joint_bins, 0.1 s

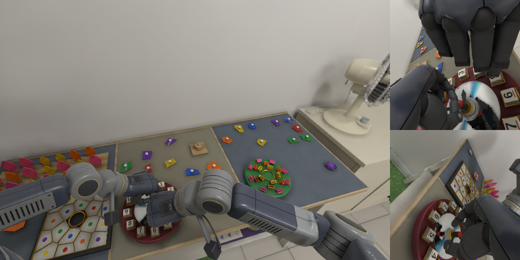R joints 13 50 -80 107 55 -66 -38, 327 131 884, 36 16 -92, -40 92 0, 14, tips 15 26 124, 16 67 125, 6 43 74, -10 40 66, -21 39 59. L joints 81 79 -114 116 81 -34 -18, 386 194 847, 5 -6 -100, -62 78 -8, 0, tips 17 -40 104, 20 -50 106, 6 -45 63, -10 -43 56, -22 -42 51. Torso joints 543. Base. Camera 113 13 1417, 74 10 -66, 14 -99 0

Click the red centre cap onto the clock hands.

128 128 128 128 128 128 128 37 128 128 128 128 128 128 128 128 128 128 128 128 128 128 128 128 130 130 130 130 126 129 0 128 129 128 128 128 128 128 128 128 128 128 128 128 128 128 128 128 128 128
